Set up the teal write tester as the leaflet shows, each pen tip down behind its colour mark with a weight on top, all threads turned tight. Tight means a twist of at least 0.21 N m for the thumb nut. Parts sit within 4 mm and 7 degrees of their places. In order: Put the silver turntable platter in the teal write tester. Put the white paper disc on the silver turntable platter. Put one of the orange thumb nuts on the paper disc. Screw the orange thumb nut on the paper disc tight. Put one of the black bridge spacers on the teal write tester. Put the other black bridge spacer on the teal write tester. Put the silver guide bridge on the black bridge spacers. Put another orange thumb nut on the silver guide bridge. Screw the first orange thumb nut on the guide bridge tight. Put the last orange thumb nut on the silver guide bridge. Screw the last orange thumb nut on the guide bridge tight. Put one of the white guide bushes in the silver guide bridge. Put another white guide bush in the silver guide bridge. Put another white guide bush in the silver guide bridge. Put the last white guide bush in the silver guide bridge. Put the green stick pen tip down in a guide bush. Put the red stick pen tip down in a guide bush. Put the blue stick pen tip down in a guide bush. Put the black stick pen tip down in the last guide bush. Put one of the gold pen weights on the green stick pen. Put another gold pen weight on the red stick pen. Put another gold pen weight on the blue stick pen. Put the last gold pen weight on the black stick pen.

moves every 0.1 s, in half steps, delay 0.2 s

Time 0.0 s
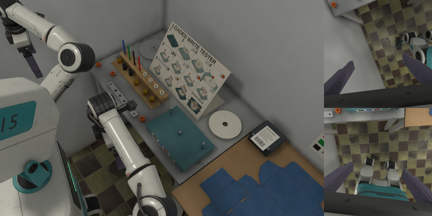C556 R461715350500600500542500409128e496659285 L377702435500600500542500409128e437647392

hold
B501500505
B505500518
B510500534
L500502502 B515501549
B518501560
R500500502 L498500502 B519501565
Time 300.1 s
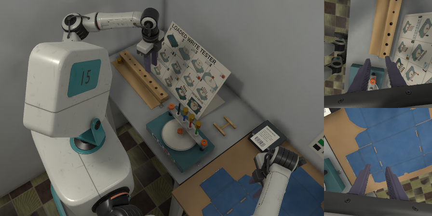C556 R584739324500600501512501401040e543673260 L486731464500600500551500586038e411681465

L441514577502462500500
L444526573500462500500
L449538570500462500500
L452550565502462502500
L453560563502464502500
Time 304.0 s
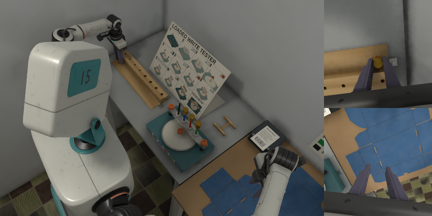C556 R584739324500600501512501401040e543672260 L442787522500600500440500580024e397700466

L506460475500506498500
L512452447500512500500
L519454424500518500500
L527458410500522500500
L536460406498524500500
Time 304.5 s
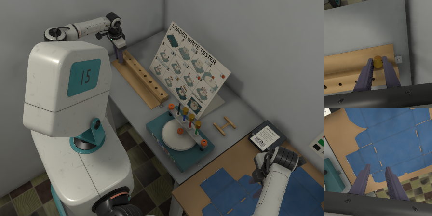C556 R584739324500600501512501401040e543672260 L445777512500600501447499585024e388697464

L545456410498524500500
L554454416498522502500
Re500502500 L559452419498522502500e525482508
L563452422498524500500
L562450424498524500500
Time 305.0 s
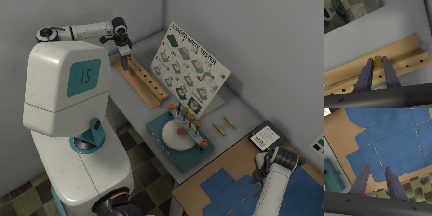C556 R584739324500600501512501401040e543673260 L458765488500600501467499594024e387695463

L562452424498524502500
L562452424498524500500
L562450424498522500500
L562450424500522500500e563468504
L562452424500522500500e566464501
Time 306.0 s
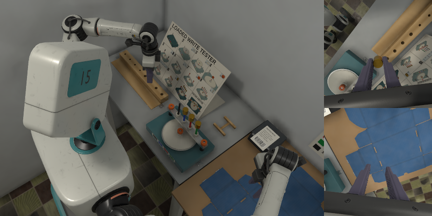C556 R584739324500600500512500401040e543673260 L492739447500600500510500599024e419680464

L566460425498524498500e578468471
L570470426500522500500e582470463
L574482429500522500500e583480459
L570492434498522498500e575490460
L554498453498516498500
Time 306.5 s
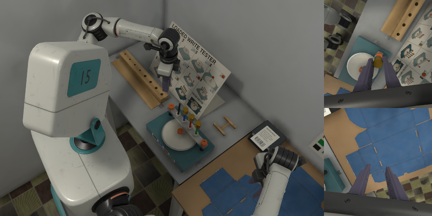C556 R584739324500600501512500401040e543673260 L511729426499600500532500595024e442673455

L533500473500508498500
L515500487500504498500
hold
hold
hold
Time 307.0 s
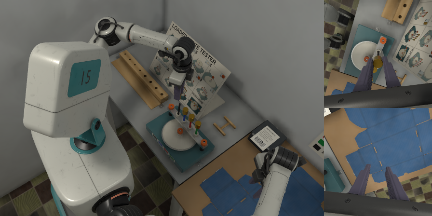C556 R584739324500600501512501401040e543673260 L519729419501600500540500592024e451672450

hold
L504506499
L507516497
L509530496
L512540494
L509540496
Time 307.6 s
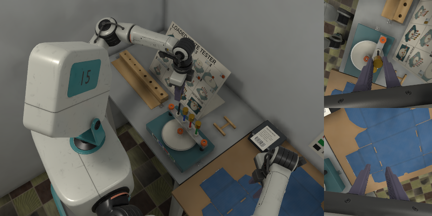C556 R584739324500600501512501401040e543673260 L520731419501600500540500592024e452674450

L505534497
L498532498
L498528500
L500520502
L500512500
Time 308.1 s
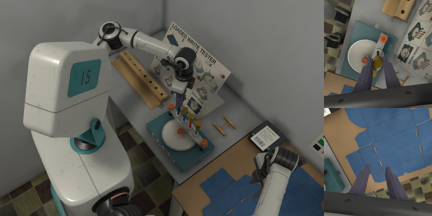C556 R584739324500600501512501401040e543673260 L521742418501600500540500592024e453678451

L500504500
hold
hold
L500500500500500500513
hold
hold
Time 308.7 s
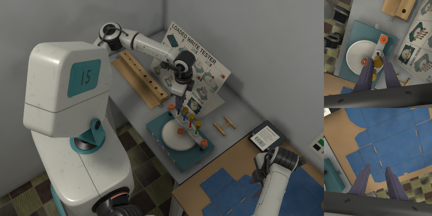C556 R584739324500600501512501401040e543673260 L521744418501600500540500592024e453679451

hold
hold
hold
hold
hold
hold
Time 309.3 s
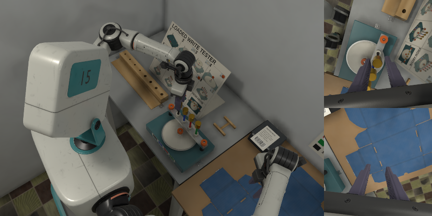C556 R584739324500600501512501401040e543673260 L521744418501600500540500592037e453679451

L500492500
L500482500500500500503
L500464498
L500450492500500500538
L498442473
L497438452500500500540
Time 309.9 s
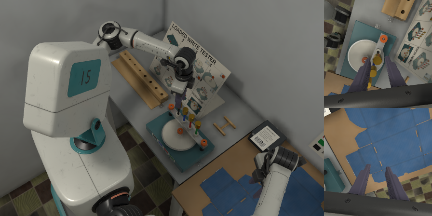C556 R584739324500600501512501401040e543673260 L521737417501600500540500592059e453676450

L496442444500500500533
L498450446500500502523e517464469
L499466461
L499480477
L498492489
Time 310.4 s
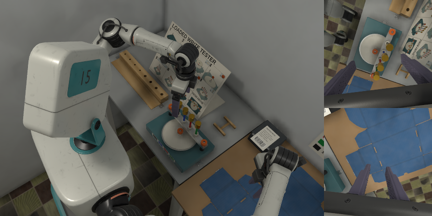C556 R584739324500600501512501401040e543673260 L521723404500600500540500592120e457667443

hold
hold
hold
L488498499
L470496497
L446492494
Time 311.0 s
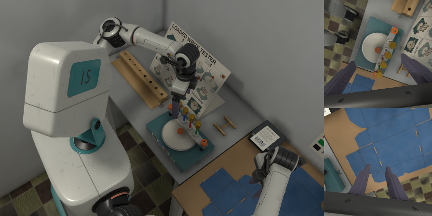C556 R584739324500600501512501401040e543673260 L520722403500600500540500592120e457666443

L424490491
L408488489
L402488490
L404488490
L414490491
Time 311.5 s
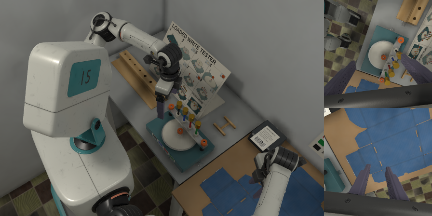C556 R584739324500600501512501401040e543673260 L501719401501600500540500592120e444665451

L436492494
L460496495
L482498498
hold
hold
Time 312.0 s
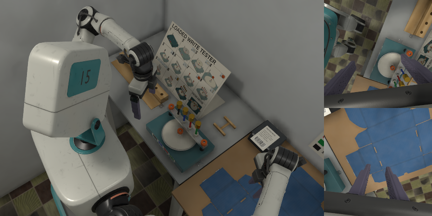C556 R583739324500600501512501401040e543673260 L484717399501600500540500592120e435664455

hold
hold
hold
hold
hold
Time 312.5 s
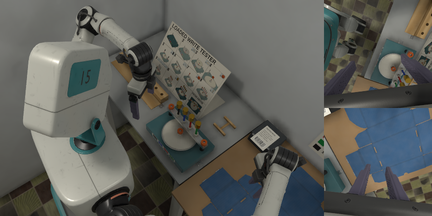C556 R584739324500600501512501401040e543673260 L484717399500600500540500592120e435664455

hold
hold
hold
hold
hold
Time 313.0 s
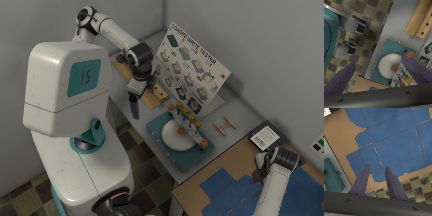C556 R584739324500600501512501401040e543673260 L484717399500600500540500592120e435664455

done
